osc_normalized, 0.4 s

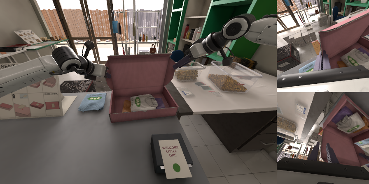R 650 -277 1048, 65 27 -71, -41 91 -3, 30. L 684 109 991, 74 -28 -61, -37 -93 -3, 2. Base. Head -6 36. Camera 157 -9 1250, 80 -8 -59, -10 -99 0

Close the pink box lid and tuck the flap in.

[0.167, 0.073, -0.167, 0.010, -0.019, -0.042, 0.81, 0.000, 0.000, 0.000, 0.000, 0.000, 0.000, 0.95, 0.000, 0.000, 0.000, 0.000, 0.000]
